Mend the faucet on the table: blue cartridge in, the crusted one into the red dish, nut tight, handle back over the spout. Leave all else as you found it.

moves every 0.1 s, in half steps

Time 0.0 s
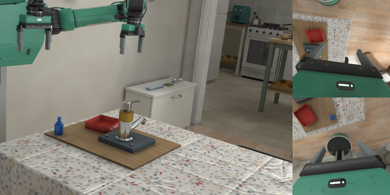C515 R399566628500600499435500424110e322525579 L490572705500600499564501577110e476532797

R498498501 L497498499
B504501501
B515503505
B529505509
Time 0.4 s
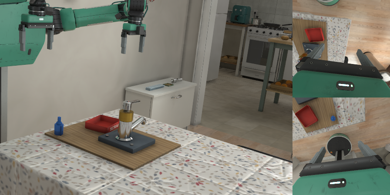C515 R403565627501600499436500423110e326525577 L493572705500600499563501578110e478532796

R505504497 L506504499 B539507511
B543508512
B540507512
B531506510
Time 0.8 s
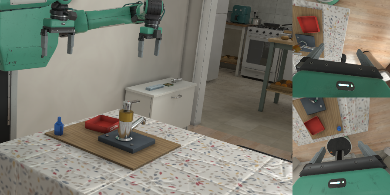C515 R424567620500600500439500421110e347526568 L512573701499600500560501580110e491532793

B517503505
hold
hold
hold
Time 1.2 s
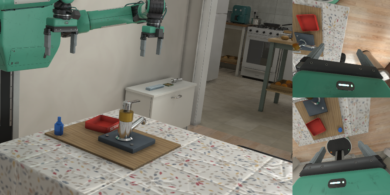C515 R425565620501600499439500421110e351525566 L512572702500600499560501580110e494532793

hold
hold
hold
hold
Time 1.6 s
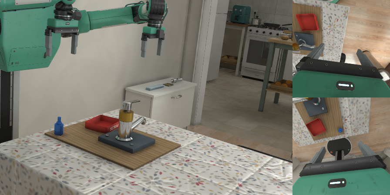C515 R426566619500600499439500421110e352525566 L513573701500600499560501580110e495532792

hold
L495500491500504500460
L495506478500510500460
R499500498 L490510462500518500464
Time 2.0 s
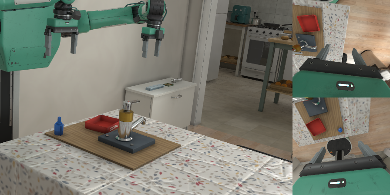C515 R426566620500600499439500421110e352525566 L513574698499600499564501577068e495532790

L487512448500526500500
L483516432500534500500
L478518420500540500500
L477522410499544498500e515498412
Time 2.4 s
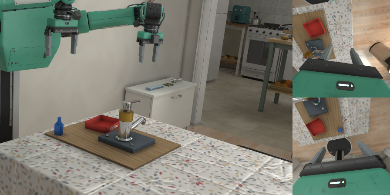C515 R426566619500600499439500421110e352525566 L509578682499600500583501556062e499532777

L476524403499548498500e511496405
L476524403500548500500
L476524403500548500500
L476524403499548498500
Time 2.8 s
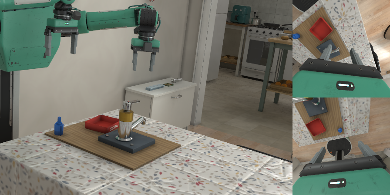C515 R426566619500600499439500421110e352525566 L504584660499600500597500523062e500533756

L476524403499548498500e493512401
L476524403500548500500e486512398
L476524403500548500500e481516401
L478524403497548499500e477518401
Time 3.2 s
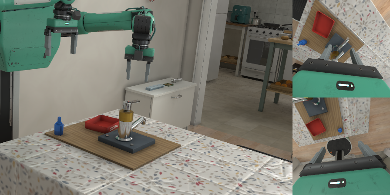C515 R426566619500600499439500421110e352525566 L499589639500600501599501486062e498535734

L479524404497548499500e471518404
L480522410499546498500
L479520418499542498500
L483516432497534499500
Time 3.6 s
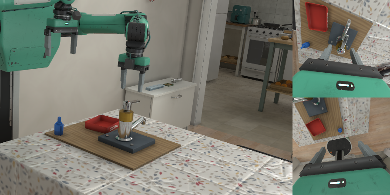C515 R426566619500600499439500421110e352525566 L495595619500600501589500454062e491539714

L487512448497526499500
L492508465499518498500
L495504478499512498500
L497500490
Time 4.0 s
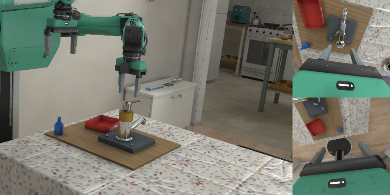C515 R426566619500600499439500421110e351525566 L493597611500600500582500443062e486542705

L499498498500502500500
hold
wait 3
L500498504
L499496507
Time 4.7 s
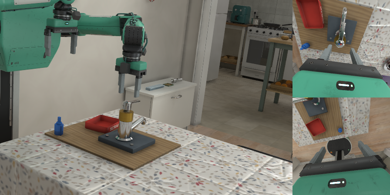C515 R426566619500600500439500421110e351525566 L493597611500600500582500443062e485542704

hold
hold
hold
L497512504
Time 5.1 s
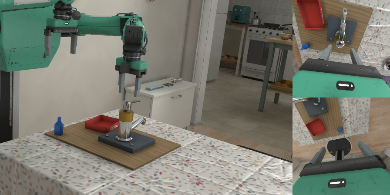C515 R426566619500600500439500421110e351525566 L493597612500600500582500443062e486542705

L497530506e501512502
L498544508498500501500
L499550510
L497546511
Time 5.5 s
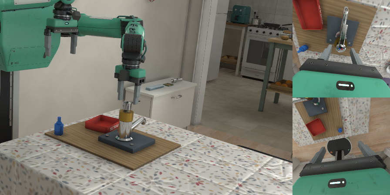C515 R426566619500600500439500421110e351525566 L493606613500600500582500443062e487546706

L498532508
L498516505
hold
hold
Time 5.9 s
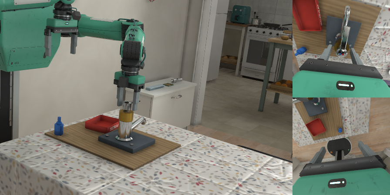C515 R426566619500600500439500421110e351525566 L493610614500600500582500443062e488548707

L498496501500500500460
L498496501500500500460
L499498503500500500460
L497498504500500500467
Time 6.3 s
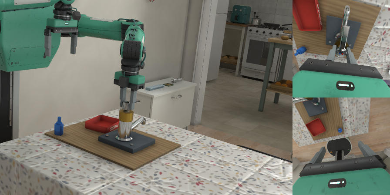C515 R426566619500600500439500421110e351525566 L493610613500600500582500443033e488548707

hold
hold
R499498503500520500500 L497482504
R502500503500542500468 L498464505
R515506503500568500500 L498446505
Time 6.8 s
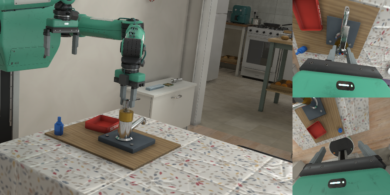C515 R426566619500600500428500431107e351525567 L493607613500600500582500443033e488547707

R532514500500588500500e524488510 L503438510e496468500
R555526497498598501500e541488516 L527450536e511472524
R578536496498600501500e558496522 L552468560e528486551
R592542497500600500500e569504526 L567486575e532498562
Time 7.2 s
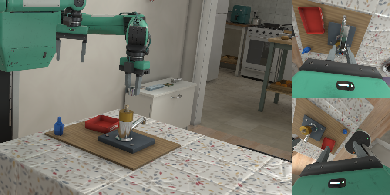C515 R438572618499600500400499495078e360523570 L498597620501600499582499443033e491541714

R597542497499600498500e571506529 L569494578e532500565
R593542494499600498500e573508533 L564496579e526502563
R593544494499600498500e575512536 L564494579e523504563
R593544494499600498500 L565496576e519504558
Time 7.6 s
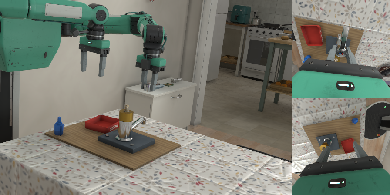C515 R459582617499600500425499566078e375524577 L514596637500600499582499443033e497541730

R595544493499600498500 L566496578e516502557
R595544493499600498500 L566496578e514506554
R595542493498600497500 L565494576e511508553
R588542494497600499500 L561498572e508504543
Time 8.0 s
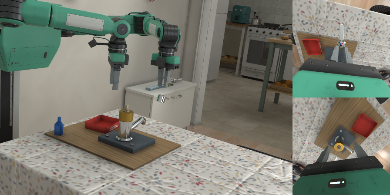C515 R480592615500600500491500600078e391528587 L529595654500600499582499443007e501541744

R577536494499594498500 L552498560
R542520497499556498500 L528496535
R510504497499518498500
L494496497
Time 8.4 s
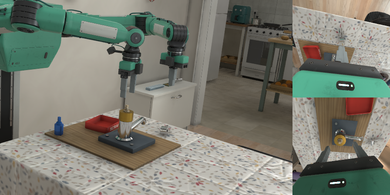C515 R491597614499600500535500594078e400531595 L536596663500600499582500443000e501541750

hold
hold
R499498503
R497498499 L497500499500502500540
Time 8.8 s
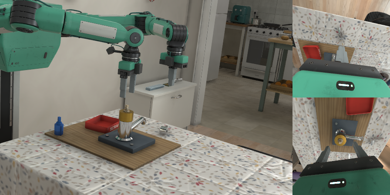C515 R491597614500600500535500594078e400531595 L536596662500600499582499443000e501541750

L496504497501508502540
L498512497502516503540
L499522494501524506528
L501534493502534508500
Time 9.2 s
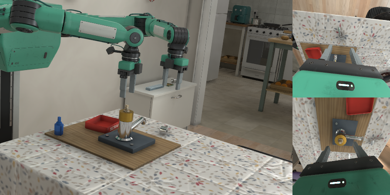C515 R491597614500600500535500594078e400531595 L536599661497600500575502434060e501544748

L502544492504544511500
L500554488503554514500
L503562485500562516500e490536446
L503566485497568515500
